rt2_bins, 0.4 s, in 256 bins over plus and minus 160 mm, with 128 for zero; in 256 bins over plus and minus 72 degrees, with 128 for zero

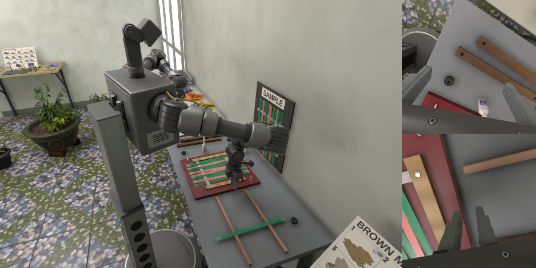R 374 -275 58, 3 -1 -100, -29 -96 0, 21. L 386 295 177, 0 0 -100, 100 0 0, 110. Base. Camera -263 -936 908, 48 72 -51, 82 -57 -3

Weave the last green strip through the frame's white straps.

0 81 55 125 129 129 128 205 128 128 128 128 128 128 0 128 128 128
